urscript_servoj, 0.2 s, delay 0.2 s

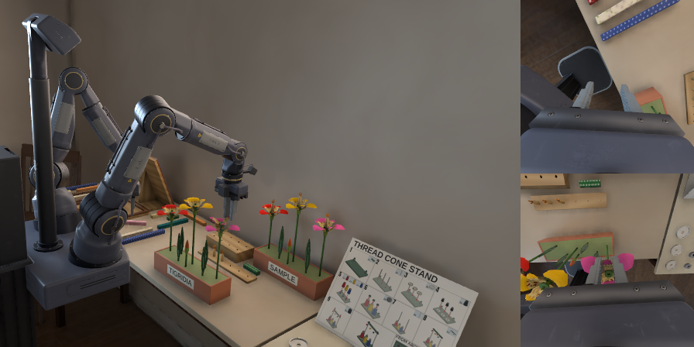R joints 0 17 -11 95 -19 65 -6, 444 -329 297, 0 0 -100, 5 -100 0, 19. L joints -37 24 -17 133 -22 34 100, 302 119 182, 0 0 -100, 86 -50 -1, 50. Torso joints 577. Base. Camera -552 -1445 925, 68 67 -30, 72 -69 8
servoj([0.0052, 0.2986, -0.1865, 1.6631, -0.3240, 1.1388, -0.1041]) # right
rq_move(211) # right
servoj([-0.6402, 0.4190, -0.2901, 2.3165, -0.3863, 0.5895, 1.7520]) # left
rq_move(139) # left
set_torso([0.577])
set_base([0.000, 0.000, 0.0000])

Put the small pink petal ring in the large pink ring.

servoj([0.0092, 0.3060, -0.1884, 1.6769, -0.3251, 1.1167, -0.1024]) # right
rq_move(220) # right
set_base([0.000, 0.000, -0.0001])
